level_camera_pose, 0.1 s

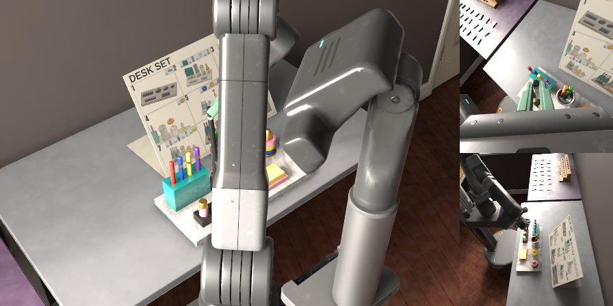R -50 837 1080, -64 76 -9, 12 22 97, 11. Base. Camera 1926, -1 67 74, 100 2 0
R488709520436576491512522597011 B500500500

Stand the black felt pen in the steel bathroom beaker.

R494709530432573502511509599000
